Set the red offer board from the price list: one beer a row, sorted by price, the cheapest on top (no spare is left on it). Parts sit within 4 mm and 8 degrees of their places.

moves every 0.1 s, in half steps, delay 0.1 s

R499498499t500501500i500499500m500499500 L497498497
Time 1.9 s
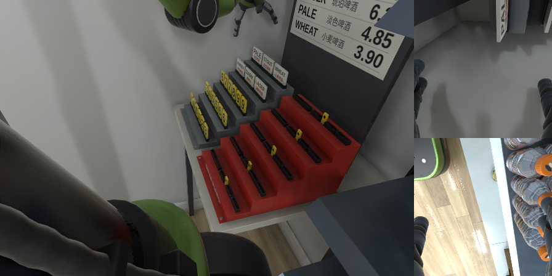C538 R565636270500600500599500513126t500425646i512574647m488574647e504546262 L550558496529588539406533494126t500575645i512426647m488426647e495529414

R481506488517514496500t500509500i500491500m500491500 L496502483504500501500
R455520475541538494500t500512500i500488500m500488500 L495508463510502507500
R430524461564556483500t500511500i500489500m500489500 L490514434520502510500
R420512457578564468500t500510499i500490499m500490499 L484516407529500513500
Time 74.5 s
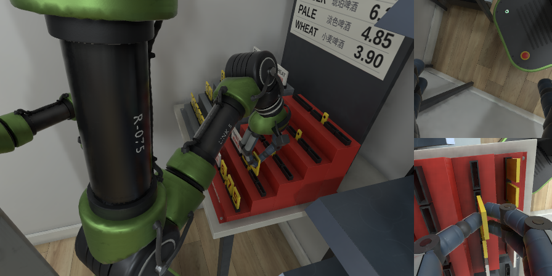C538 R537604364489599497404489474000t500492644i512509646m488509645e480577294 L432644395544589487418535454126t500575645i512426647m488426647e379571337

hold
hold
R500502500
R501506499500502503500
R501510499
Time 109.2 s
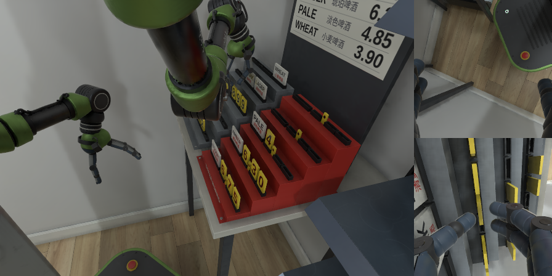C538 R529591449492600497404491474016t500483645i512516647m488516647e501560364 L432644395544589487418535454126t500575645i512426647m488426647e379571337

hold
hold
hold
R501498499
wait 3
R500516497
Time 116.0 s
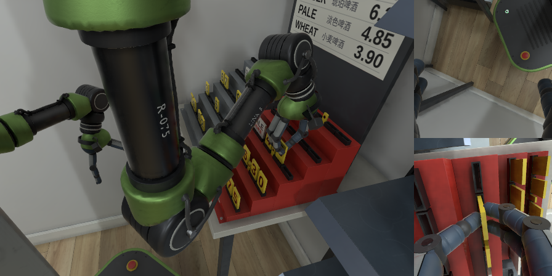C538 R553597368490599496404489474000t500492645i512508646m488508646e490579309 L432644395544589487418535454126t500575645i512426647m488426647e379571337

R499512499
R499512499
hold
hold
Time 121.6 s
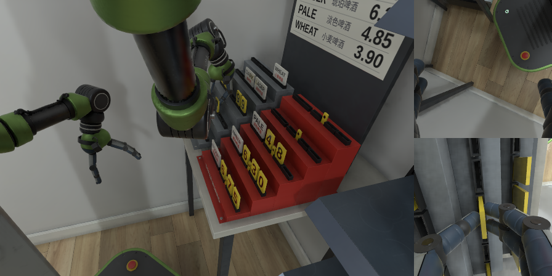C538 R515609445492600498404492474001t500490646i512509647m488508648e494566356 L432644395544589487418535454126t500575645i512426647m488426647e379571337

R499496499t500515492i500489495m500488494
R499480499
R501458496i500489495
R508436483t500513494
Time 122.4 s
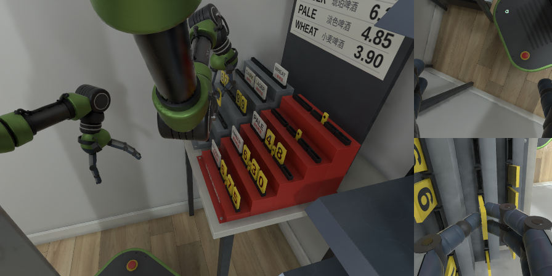C538 R517598440492600498404492473000t500492645i512509646m488508646e495567354 L432644395544589487418535454126t500575645i512426647m488426647e379571337

R552460383499500501500
R554460381
R554462381
R554462381
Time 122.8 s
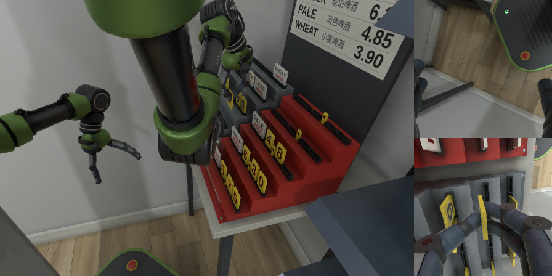C538 R525590422491600498404491473000t500492645i512509646m488508646e497572342 L432644395544589487418535454126t500575645i512426647m488426647e379571337

R552462380
R552462380497500500500
R552462380
R554462381499500501500
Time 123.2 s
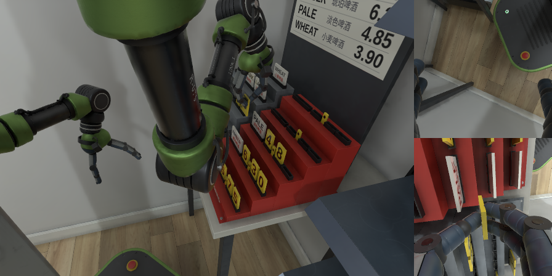C538 R536583399491600498404491474000t500492645i512509646m488508646e498576329 L432644395544589487418535454126t500575645i512426647m488426647e379571337

R554462381499500501500
R554462381
R552464380497500500500
R552470380
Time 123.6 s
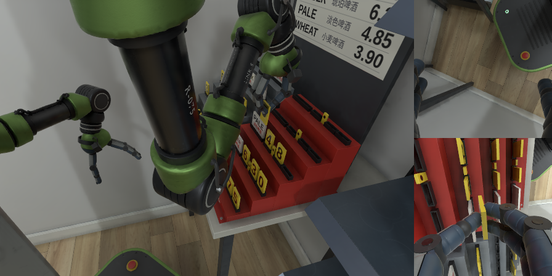C538 R544578382490599498404490473000t500492645i512509646m488508646e499577323 L432644395544589487418535454126t500575645i512426647m488426647e379571337

R549486383497500500500
R542524400
R533560422
R520586454
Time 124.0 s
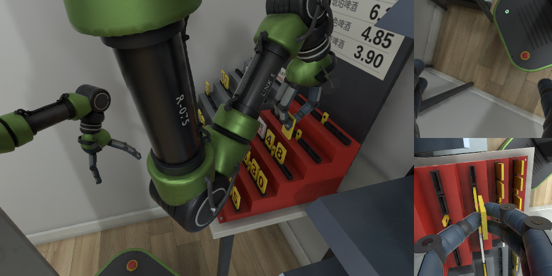C538 R553575363490599497404489474000t500492645i512509646m488508646e498578316 L432644395544589487418535454126t500575645i512426647m488426647e379571337

R507590477
R501578493500500500500
R499560499
R500536500
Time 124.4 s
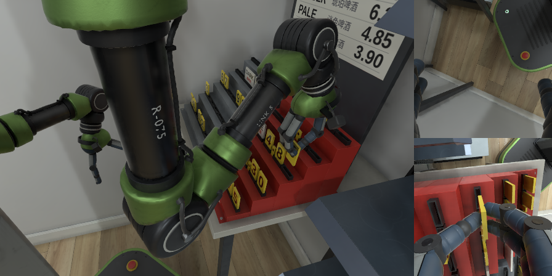C538 R555589357489599497404489474000t500492645i512509646m488508646e489579308 L432644395544589488418535454126t500575645i512426647m488426647e379571337

hold
hold
hold
hold
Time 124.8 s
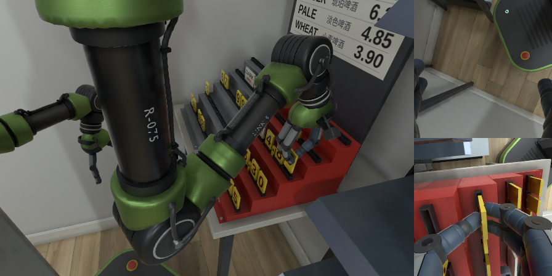C538 R555594357489599497404489474000t500492645i512509646m488508646e487579306 L432644395544589487418535454126t500575645i512426647m488426647e379571337

R499500499
R499506499499498499500
R499510499
R499514499500498497500
R500514500500498497500
R499514499t500512494i500488495
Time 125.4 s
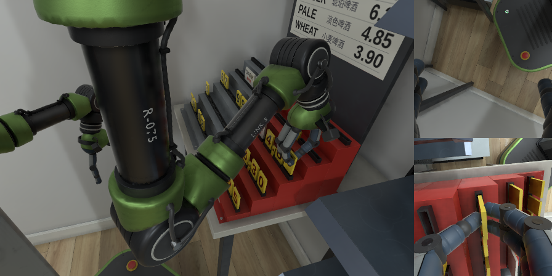C538 R555596357490599496404489473000t500492645i512509646m488508646e486579305 L432644395544589487418535454126t500575645i512426647m488426647e379571337

R499514499
R499514499
R499512499
hold
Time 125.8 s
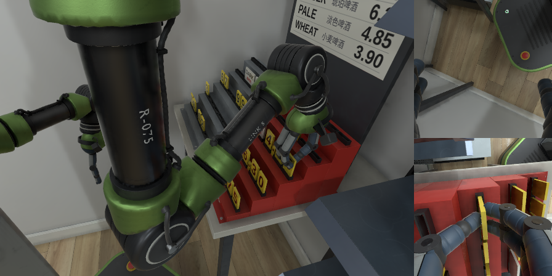C538 R555598357491599496404490472000t500491645i512508646m488508646e485578304 L432644395544589487418535454126t500575645i512426647m488426647e379571337

hold
hold
Rt500510496i500491496m500491496
Rt500503499i500497499m500497499
Rt500499500i500501500m500501500
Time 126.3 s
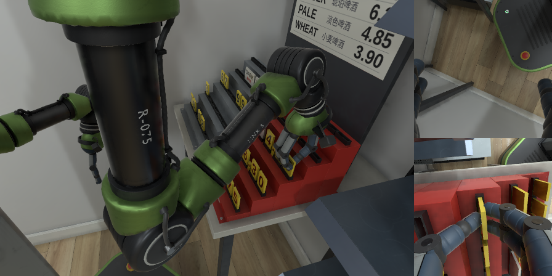C538 R555599357491599496404490472000t500491645i512508646m488508646e484578304 L432644395544589487418535454126t500575645i512426647m488426647e379571337

Rt500498500i500502500m500502500
Rt500497500i500503500m500503500
Rt500497500i500503500m500503500
hold
Rt500498500i500502500m500503500
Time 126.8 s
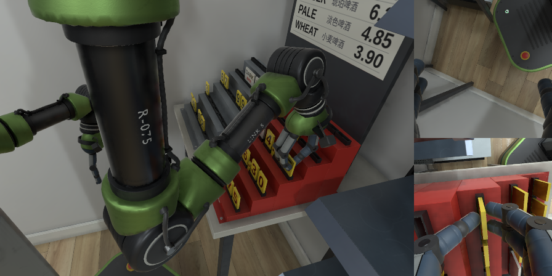C538 R555599357491599496404490472006t500488645i512511646m488511647e484578304 L432644395544589487418535454126t500575645i512426647m488426647e379571337

R500496500t500496500i500503500m500504500
R500478500i500503500
R500456503
R503432524
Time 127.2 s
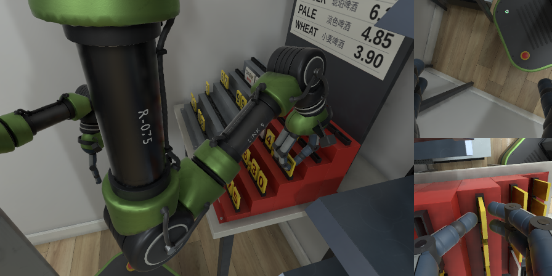C538 R555598357491599496404490472013t500484645i512514646m488515647e485578304 L432644395544589487418535454126t500575645i512426647m488426647e379571337

R505422551
R510430587
R513446611500500500500
R513458628
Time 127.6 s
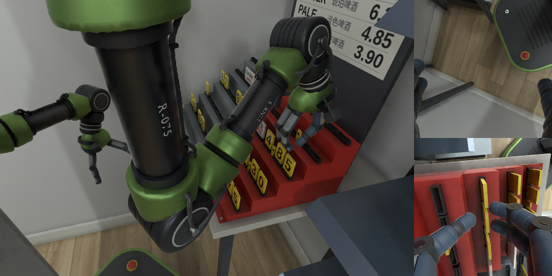C538 R556587364491600496404490472015t500483645i512516647m488516647e493579312 L432644395544589488418535454126t500575645i512426647m488426647e379571337

R515460632
R514462634
R514462634503502500500
R514462634
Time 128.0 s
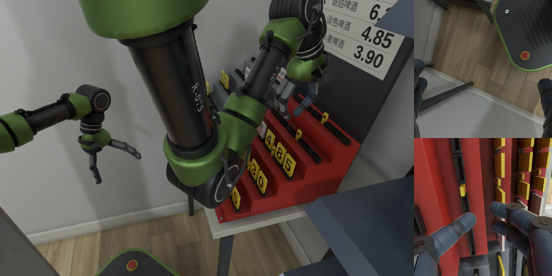C538 R559580386491599496404490472015t500483645i512516647m488516647e505575329 L432644395544589487418535454126t500575645i512426647m488426647e379571337

R515462632
R515460632
R515462632503500497500
R514462631
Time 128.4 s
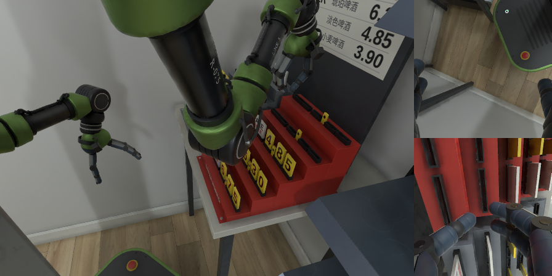C538 R561574409491600496404490473015t500483645i512516647m488516647e513568346 L432644395544589487418535454126t500575645i512426647m488426647e379571337

R513464628
R512470618
R511480604
R509500573
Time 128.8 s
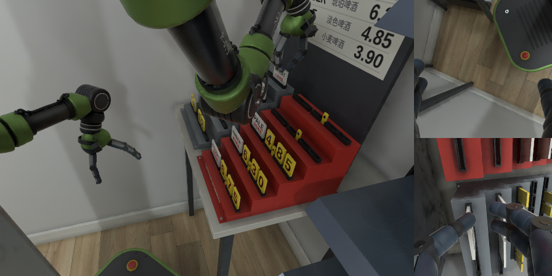C538 R564568433492600497404491473015t500483645i512516647m488516647e518554366 L432644395544589487418535454126t500575645i512426647m488426647e379571337

R506516544
R502520518
hold
hold
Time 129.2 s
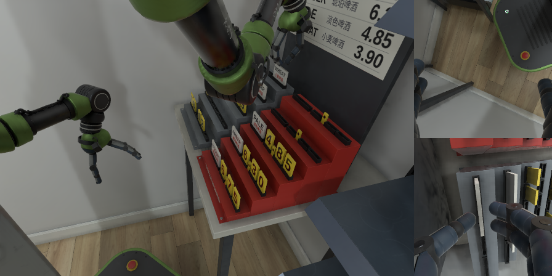C538 R565570441492600497404491473015t500483645i512516647m488516647e519551368 L432644395544589487418535454126t500575645i512426647m488426647e379571337

hold
hold
R500518497501502499500
R500534497m500499500
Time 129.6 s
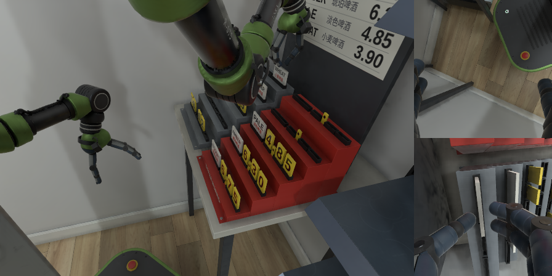C538 R565570442492600497404492473015t500483645i512516647m488516647e519552368 L432644395544589487418535454126t500575645i512426647m488426647e379571337

R500544497t500504499i500497499m500496499
R501538499t500502500i500498500m500498500
R501524499t500505499i500496499m500496499
Rt500499500i500501500m500500501
